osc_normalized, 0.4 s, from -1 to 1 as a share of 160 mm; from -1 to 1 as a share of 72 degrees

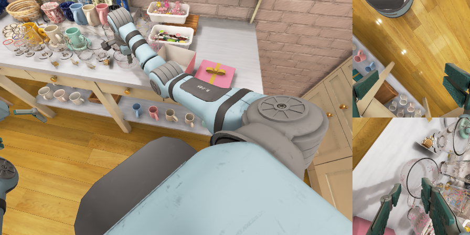R 663 -252 86, 51 -12 -85, 83 -20 52, 42. L 552 212 81, 0 0 -100, 0 100 0, 120. Camera 71 -43 518, 38 -33 -86, -65 -76 0

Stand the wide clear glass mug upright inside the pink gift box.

[0.017, 0.017, -0.031, 0.000, 0.022, -0.002, 0.31, 0.000, 0.000, 0.000, 0.000, 0.000, 0.000, -1.00]
